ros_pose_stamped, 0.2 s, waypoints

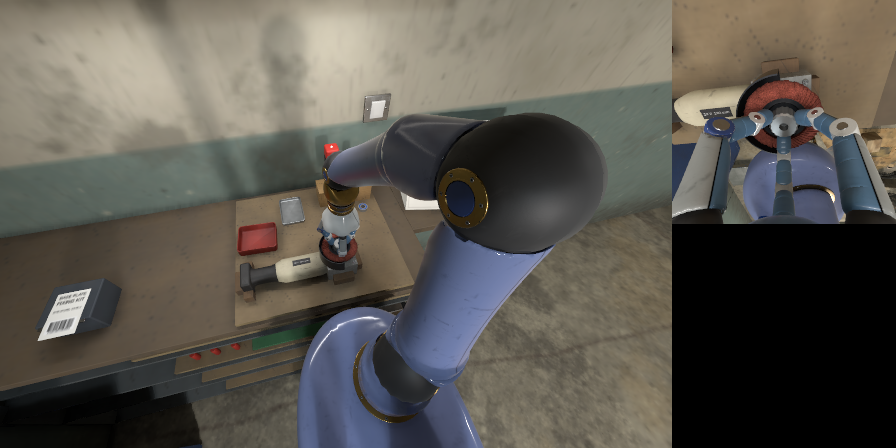R 376 29 132, 1 0 -100, -61 -80 -1, 27, tips 0 -23 146, 19 11 147, -17 10 146. Base. Head -14 52. Camera 13 132 693, 60 -15 -78, -25 -97 0
pose: {position: {x: 0.3759, y: 0.0287, z: 0.1324}, orientation: {x: -0.948, y: 0.319, z: -0.002, w: 0.003}}
gripper: {position: 0.0270}
thumb: {thumb_x: 0.0000, thumb_y: -0.0227, thumb_z: 0.1464}
index: {index_x: 0.0189, index_y: 0.0111, index_z: 0.1467}
middle: {middle_x: -0.0173, middle_y: 0.0099, middle_z: 0.1461}
base: {forward: 0.0000, left: 0.0000, turn_left: 0.000}
head: {pan: -0.250, tilt: 0.901}

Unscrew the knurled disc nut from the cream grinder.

pose: {position: {x: 0.3760, y: 0.0293, z: 0.1329}, orientation: {x: -0.998, y: 0.065, z: -0.002, w: 0.003}}
gripper: {position: 0.0124}
thumb: {thumb_x: 0.0000, thumb_y: -0.0088, thumb_z: 0.1405}
index: {index_x: 0.0022, index_y: 0.0007, index_z: 0.1382}
middle: {middle_x: -0.0021, middle_y: 0.0022, middle_z: 0.1378}
base: {forward: 0.0000, left: -0.0001, turn_left: 0.000}
head: {pan: -0.252, tilt: 0.900}
